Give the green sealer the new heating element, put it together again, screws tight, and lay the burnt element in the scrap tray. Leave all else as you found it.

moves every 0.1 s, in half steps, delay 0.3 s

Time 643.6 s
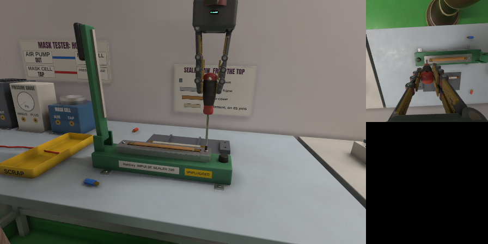C516 R522510370499600500400499509031e461387303

R502502501502380499500
R502502501502380499500
R501502502501378498500
R499500502501386498500
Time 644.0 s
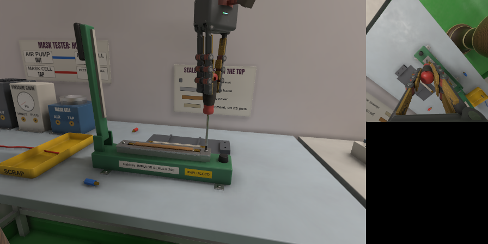C516 R523510370499600499428499430031e462387303

R498492501502426499500
R498484499502478499500
R499482496502544499500
R496488493502594499500
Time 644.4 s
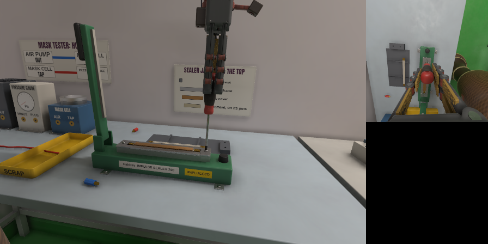C516 R523510371499600499503499400031e462388304

R495494491501620502500
R496496493499626502500
R496498495498628501500
R494498495498626501500
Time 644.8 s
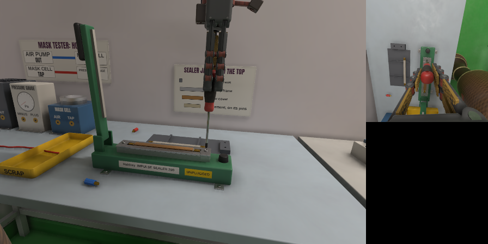C516 R523508371500600500483500401031e461387302

R493496496500626500500
R491494497500626500500
R491496498501628502500
R492496500501628502500
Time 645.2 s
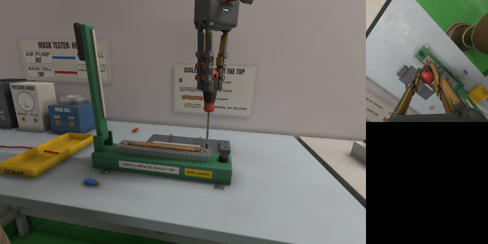C516 R523508370500600500413499451031e461387302

R494496502501628502500
R494496502498626501500
R494496502498626501500
R496498501500626500500
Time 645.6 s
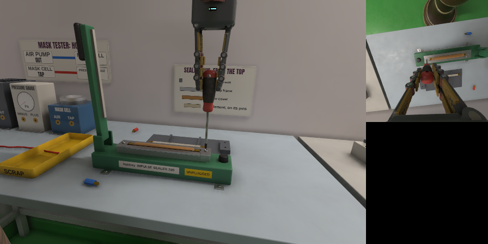C516 R521508370499600500408499538031e460387302

R497498503501628502500
R499496502501628502500
R501496502500628500500
R501496502500626500500
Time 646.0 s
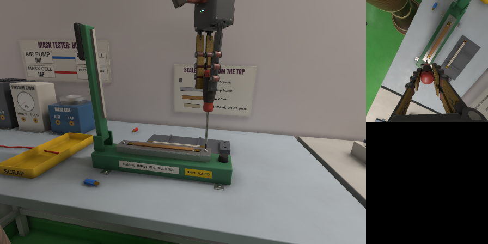C516 R521508371500600499471501596031e460387302

R501496502500626500500
R502494501500628500500
R504496499500628500500
R504496499500618500500
